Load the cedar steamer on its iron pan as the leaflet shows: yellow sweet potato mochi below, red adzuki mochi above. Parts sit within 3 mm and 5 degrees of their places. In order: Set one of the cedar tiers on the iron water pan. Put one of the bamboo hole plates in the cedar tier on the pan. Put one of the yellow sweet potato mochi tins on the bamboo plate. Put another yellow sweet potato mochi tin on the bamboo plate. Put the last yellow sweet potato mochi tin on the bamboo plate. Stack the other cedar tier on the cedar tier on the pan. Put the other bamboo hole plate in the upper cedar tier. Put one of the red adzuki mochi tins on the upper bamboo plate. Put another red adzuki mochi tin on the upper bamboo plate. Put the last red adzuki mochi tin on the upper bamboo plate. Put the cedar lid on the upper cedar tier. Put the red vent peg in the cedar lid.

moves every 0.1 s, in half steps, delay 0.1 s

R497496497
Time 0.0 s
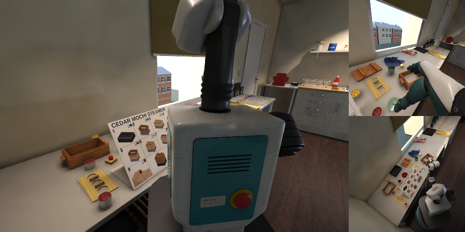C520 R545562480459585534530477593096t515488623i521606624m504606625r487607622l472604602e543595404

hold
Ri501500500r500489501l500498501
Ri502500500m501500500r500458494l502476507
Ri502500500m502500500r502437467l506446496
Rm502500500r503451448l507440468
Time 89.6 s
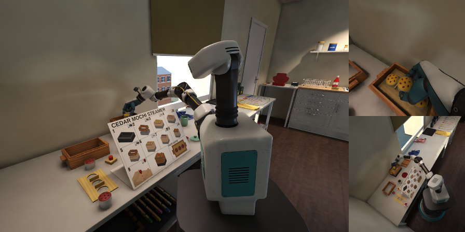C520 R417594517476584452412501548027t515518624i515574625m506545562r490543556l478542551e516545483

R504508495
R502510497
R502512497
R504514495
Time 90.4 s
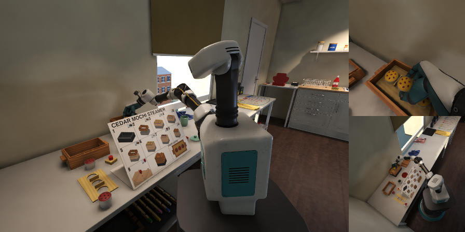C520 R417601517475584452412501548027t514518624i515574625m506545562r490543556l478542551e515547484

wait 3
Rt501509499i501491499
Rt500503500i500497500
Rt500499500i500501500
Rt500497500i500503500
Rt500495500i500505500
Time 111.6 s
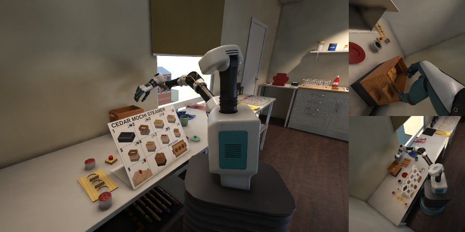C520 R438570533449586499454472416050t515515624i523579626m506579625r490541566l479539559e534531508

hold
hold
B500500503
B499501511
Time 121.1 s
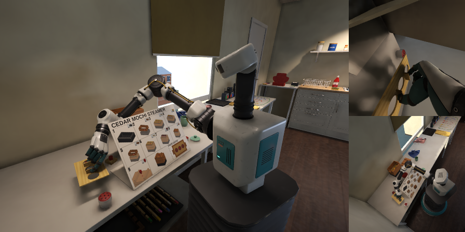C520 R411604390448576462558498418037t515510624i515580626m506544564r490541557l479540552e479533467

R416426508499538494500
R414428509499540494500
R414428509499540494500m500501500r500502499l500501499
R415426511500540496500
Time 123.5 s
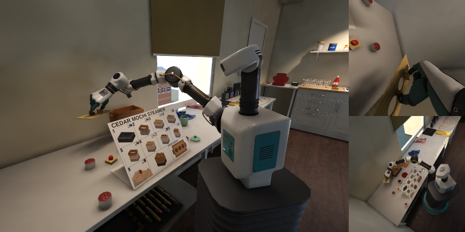C520 R393569467447583517463495407038t515510624i515580626m506545563r490543556l478542550e505522476

B484497441
B488498452
R500498497 B491499466
B495499481
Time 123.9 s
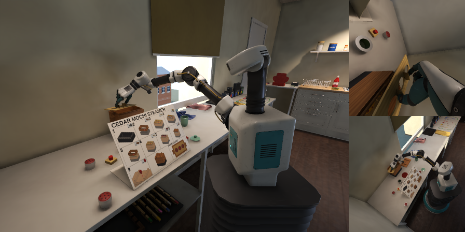C520 R416569500450583526447495415038t515510624i515580626m506545563r490543556l478542550e527522489

hold
hold
hold
hold
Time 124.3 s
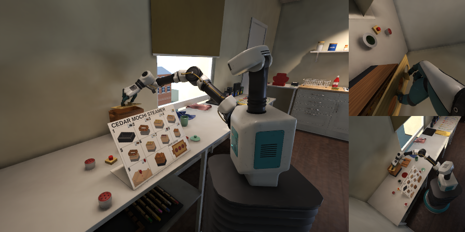C520 R421569505451583528444495417038t515510624i515580626m506545563r490543556l478542550e532522491

hold
R501492508500506500500
R494492523498512499500
R487492535497520498500
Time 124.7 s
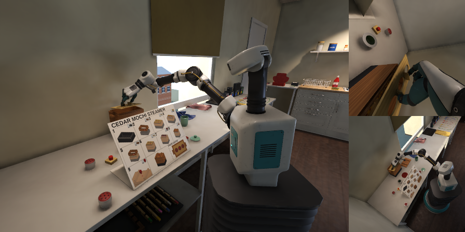C520 R421569506452583528444495417038t515510624i515580626m506545563r490543556l478542550e532522491

R486494539495522496500
R489504536495520496500
R494514525497514498500
R499514512500508500500
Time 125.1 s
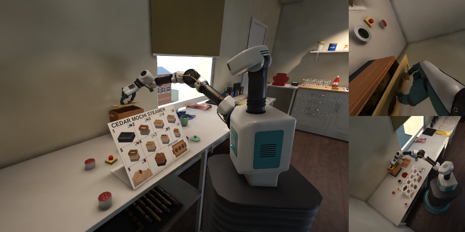C520 R418569513457585532434494426038t515510624i515580626m506545563r490543556l478542550e528526491

hold
hold
hold
hold
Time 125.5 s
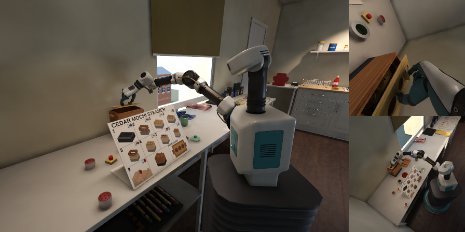C520 R418571515459585533431494428038t515510624i515580626m506545563r490543556l478542550e527527491

R497498500492500494500
R493498500488500489500
R494500498490500490500
R498502496
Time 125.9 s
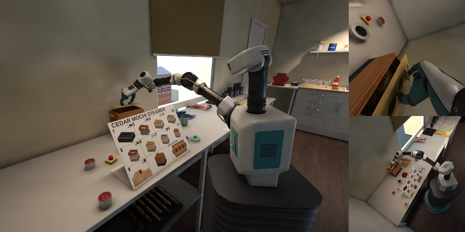C520 R417572515461587530431494428038t515510624i515580626m506545563r490543556l478542550e524531490

R505506496
R508510496
R508510499
R506508502
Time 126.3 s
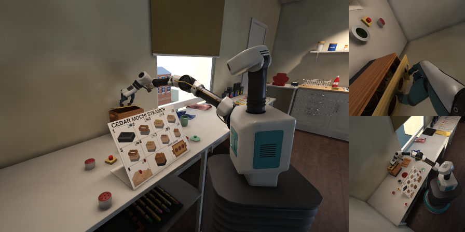C520 R417573515463589528431494428038t515510624i515580626m506545563r490543556l478542550e522533490

R503510502502500497500
R501514498506500495500
R501518496507498493500
R499520494
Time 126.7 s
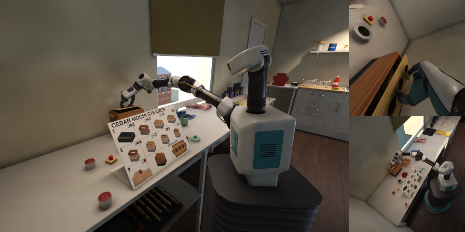C520 R417576516465589529431496428037t515510624i515580626m506545563r490543556l478542550e522535490

R501524496504500498500
R504524495503500502500
R507520493510500510500
R509518491515500516500
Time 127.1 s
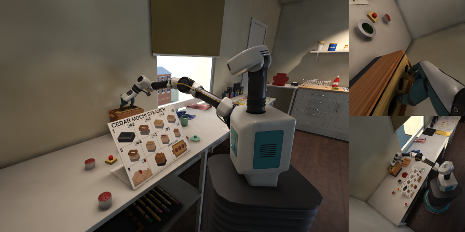C520 R416581516466589532431499428037t515510624i515580626m506545563r490543556l478542550e521536490

R511516488519500521500
R510518490519500521500
R507514490518500520500
R506514495515500513500
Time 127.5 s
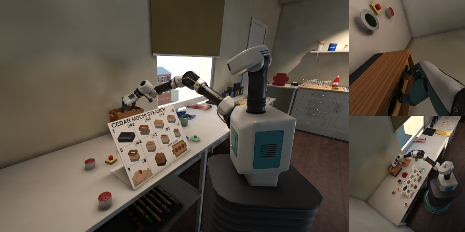C520 R417585515456580541431499427038t515510624i515580626m506545563r490543556l478542550e528528492

R505508496
hold
hold
R502498497500500500500
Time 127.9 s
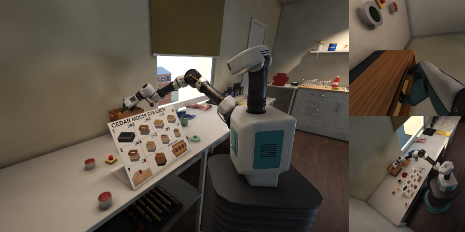C520 R417587515451574546431499427038t514510624i515580626m506545563r490543556l478542550e531526493

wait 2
Rt501507500i500493500
Rt501500500i500499500
Rt500498500i500502500
Rt500496500i500504500
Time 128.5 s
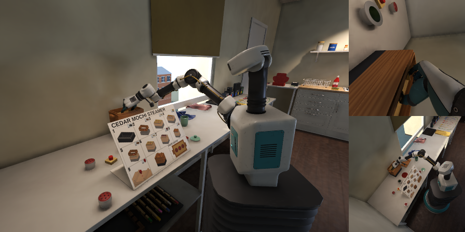C520 R417587515451574546431499428039t514509624i515581626m506545563r490543556l478542550e531526493

Rt500490500i500512500m500499503r500499502l500499501
Rt501491500m500499506r500496504l501498505
Rt501495500m500500506r500499505l500499504
Rt501500500m500500506r500499503l501498504
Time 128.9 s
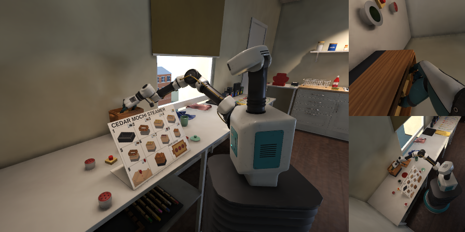C520 R417587515451574546431499427053t514500624i515593626m506544567r490541559l478540553e531526493

Rm500499505r500501504l501499504
Rm500499504l501499504
Rr500501503
Rr500500502
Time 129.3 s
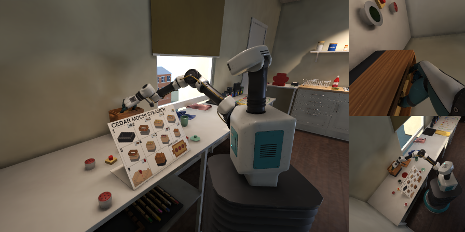C520 R417587515451574546431499427053t515500624i515593626m506543573r490541563l479539558e531526493

R502482497m500500501l500500501
R502460497r500499501
R512438497500494500500
R532430493501484498500i500499500r500499501
